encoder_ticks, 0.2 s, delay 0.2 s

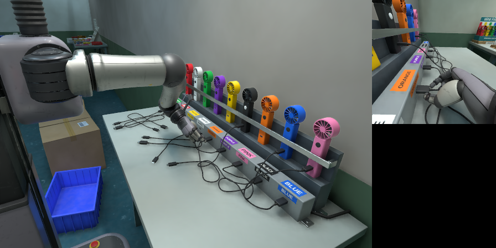R joints 91 3 50 81 69 101 34, 522 -86 839, 66 -30 -68, -42 -91 0, 7, tips 12 26 104, 13 55 105, 5 36 59, -8 35 52. Torso joints 775. Base. Camera 80 -724 1269, 45 78 -43, 87 -49 1
3079,2087,2617,2975,2833,3197,2436,7,12,26,104,13,55,105,5,36,59,-8,35,52,775,0,0,2048

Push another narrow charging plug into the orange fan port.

3110,2089,2617,3027,2857,3210,2461,18,13,19,104,13,61,105,5,36,61,-8,34,55,773,0,0,2048
